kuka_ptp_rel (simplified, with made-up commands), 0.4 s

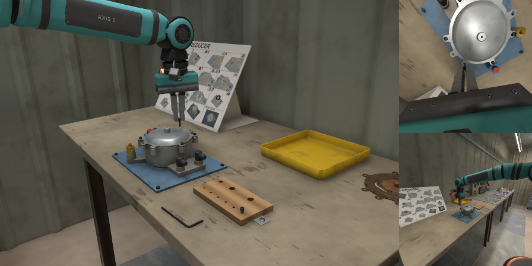R joints 5 13 91 0 76 -67, 766 -63 104, 0 0 -100, -88 47 0, 7. Base. Camera 194 -791 383, 62 70 -34, 74 -67 -5

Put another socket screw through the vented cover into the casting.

PTP_REL {A1 0.06, A2 0.05, A3 -0.03, A4 -0.01, A5 -0.02, A6 -0.06}
GRIP(4.3)
